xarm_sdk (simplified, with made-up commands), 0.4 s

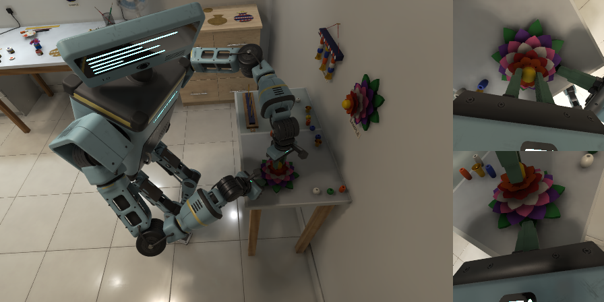R 533 -15 25, 43 65 -62, 84 -55 0, 0. L 580 57 80, 0 2 -100, -59 -81 -2, 26. Base. Camera 606 -534 881, -24 58 -78, 94 33 -5
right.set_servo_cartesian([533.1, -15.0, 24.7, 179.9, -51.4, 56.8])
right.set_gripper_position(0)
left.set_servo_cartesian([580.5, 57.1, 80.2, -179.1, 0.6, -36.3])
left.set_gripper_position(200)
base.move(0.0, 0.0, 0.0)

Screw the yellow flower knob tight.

right.set_servo_cartesian([532.7, -15.4, 18.8, 180.2, -50.6, 56.6])
left.set_servo_cartesian([580.5, 56.3, 80.1, -179.9, 0.5, -88.3])
left.set_gripper_position(140)
base.move(-0.2, 0.2, 0.0)
